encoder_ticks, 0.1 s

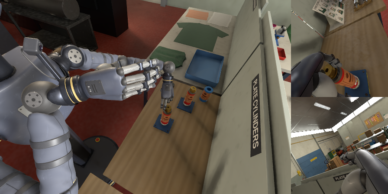R joints 74 6 -44 126 16 -81 111, 453 113 699, 32 93 -18, 89 -23 38, 96, tips 15 -12 123, 21 106 124, 4 106 125, -13 107 122, -28 104 102. L joints 27 52 -14 81 89 -87 -68, 506 387 214, 0 0 -100, -32 95 0, 74, tips 15 -4 125, 24 -89 126, 9 -97 126, -10 -41 65, -22 -40 59. Torso joints 835. Base. Camera 569 -141 918, -20 58 -79, 94 35 2
2889,2115,1548,3478,2233,1132,3308,96,15,-12,123,21,106,124,4,106,125,-13,107,122,-28,104,102,2358,2642,1890,2969,3056,1055,1277,74,15,-4,125,24,-89,126,9,-97,126,-10,-41,65,-22,-40,59,835,0,0,2048

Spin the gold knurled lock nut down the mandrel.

2886,2116,1547,3468,2233,1142,3306,96,15,-12,123,21,106,124,4,106,125,-13,107,122,-28,104,102,2438,2617,1862,2848,3037,1027,1215,70,16,-4,125,24,-90,125,7,-88,126,-10,-40,66,-22,-40,59,835,0,0,2049
